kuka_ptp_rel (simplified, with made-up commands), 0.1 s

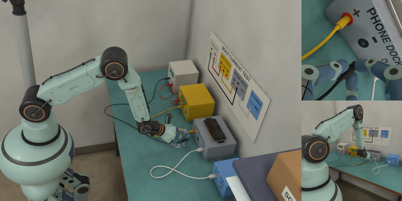R joints 8 48 112 -6 -43 65, 627 -75 52, 83 -5 -56, 21 -90 39, 11, tips 0 -14 146, 12 7 145, -11 7 146. Torso joints 291. Base. Camera 220 -968 1119, 19 74 -65, 97 -23 2

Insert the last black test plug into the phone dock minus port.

PTP_REL {A1 0.16, A2 0.96, A3 -0.98, A4 -0.69, A5 -0.47, A6 -0.45}
GRIP(0.0)
